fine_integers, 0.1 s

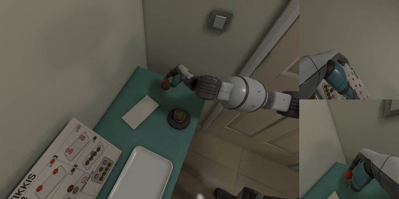R 741 -340 138, 66 17 -73, 25 -97 0, 13, tips 21 33 153, 24 79 155, 9 55 79. L 641 442 250, 60 -79 10, -78 -61 -14, 119, tips 21 13 152, 30 -130 154, 6 -130 154. Base. Camera 578 119 767, 26 -44 -86, -89 -45 -4
74066,-33984,13803,-28224,-3585,-11060,1350,2133,3308,15287,2361,7887,15474,888,5510,7930,64053,44153,25026,15432,-9078,18378,11900,2136,1349,15194,2993,-12956,15361,577,-13006,15449,0,0,0

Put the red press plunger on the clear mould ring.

69769,-30463,13692,-28119,-4082,-10886,40,2346,5084,14827,2631,6079,14936,888,5512,7920,64054,44151,25047,15433,-9075,18382,11900,2135,1348,15195,2993,-12955,15362,577,-13005,15449,-8,-18,0
